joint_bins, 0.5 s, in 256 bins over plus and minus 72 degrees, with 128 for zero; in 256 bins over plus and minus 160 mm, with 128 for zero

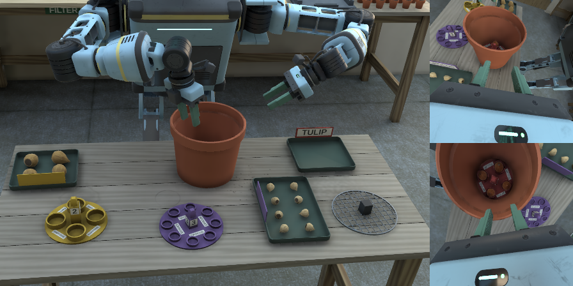R joints 117 19 -78 96 -84 92 132, 477 -9 987, -6 19 -98, 82 57 6, 39. L joints 102 83 -77 123 -45 58 114, 392 239 988, 1 -82 -58, -100 -1 -1, 47. Torso joints 394. Base. Camera 1711 -146 1780, -81 14 -58, 13 99 5

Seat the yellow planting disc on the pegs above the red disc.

131 149 128 118 128 138 58 108 128 128 128 128 128 128 128 109 128 128 128 128
